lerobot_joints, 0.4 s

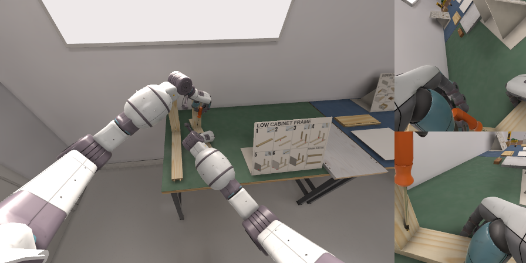R joints 33 5 -39 86 -26 -84 116, 752 -13 820, 50 21 -84, 38 -93 -1, 34, tips 22 20 153, 22 94 155, 9 55 79. L joints 64 26 -52 89 -126 65 148, 799 12 1030, 37 13 -92, -31 95 1, 12, tips 21 -43 153, 36 -77 155, 8 -73 154. Torso joints 557. Base. Head 2 46. Camera 124 3 1538, 70 3 -72, 4 -100 0
{"right_j1.pos": 33.4, "right_j2.pos": 4.8, "right_j3.pos": -39.2, "right_j4.pos": 85.6, "right_j5.pos": -26.0, "right_j6.pos": -84.0, "right_j7.pos": 116.5, "right_grip.pos": 29, "right_thumb_x.pos": 21.9, "right_thumb_y.pos": 20.4, "right_thumb_z.pos": 153.2, "right_index_x.pos": 21.9, "right_index_y.pos": 94.2, "right_index_z.pos": 154.6, "right_middle_x.pos": 8.7, "right_middle_y.pos": 55.5, "right_middle_z.pos": 79.0, "left_j1.pos": 64.2, "left_j2.pos": 25.7, "left_j3.pos": -51.8, "left_j4.pos": 89.2, "left_j5.pos": -125.9, "left_j6.pos": 65.1, "left_j7.pos": 147.6, "left_grip.pos": 10, "left_thumb_x.pos": 21.2, "left_thumb_y.pos": -42.6, "left_thumb_z.pos": 152.5, "left_index_x.pos": 35.6, "left_index_y.pos": -76.6, "left_index_z.pos": 154.9, "left_middle_x.pos": 8.1, "left_middle_y.pos": -72.5, "left_middle_z.pos": 154.1, "t1.pos": 556.8, "forward.pos": 0.0, "left.pos": 0.0, "turn_left.pos": 0.0, "pan.pos": 2.1, "tilt.pos": 45.9}

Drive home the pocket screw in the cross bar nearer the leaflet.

{"right_j1.pos": 33.5, "right_j2.pos": 4.7, "right_j3.pos": -39.2, "right_j4.pos": 85.5, "right_j5.pos": -25.9, "right_j6.pos": -83.9, "right_j7.pos": 116.5, "right_grip.pos": 16, "right_thumb_x.pos": 22.7, "right_thumb_y.pos": 49.4, "right_thumb_z.pos": 147.2, "right_index_x.pos": 25.9, "right_index_y.pos": 65.4, "right_index_z.pos": 147.5, "right_middle_x.pos": 8.6, "right_middle_y.pos": 54.7, "right_middle_z.pos": 79.6, "left_j1.pos": 63.8, "left_j2.pos": 25.6, "left_j3.pos": -52.1, "left_j4.pos": 88.7, "left_j5.pos": -126.4, "left_j6.pos": 64.2, "left_j7.pos": 146.9, "left_grip.pos": 0, "left_thumb_x.pos": 29.2, "left_thumb_y.pos": -69.6, "left_thumb_z.pos": 142.5, "left_index_x.pos": 29.5, "left_index_y.pos": -52.7, "left_index_z.pos": 145.4, "left_middle_x.pos": 8.5, "left_middle_y.pos": -64.4, "left_middle_z.pos": 150.5, "t1.pos": 556.7, "forward.pos": 0.1, "left.pos": 0.1, "turn_left.pos": 0.0, "pan.pos": 2.1, "tilt.pos": 45.9}
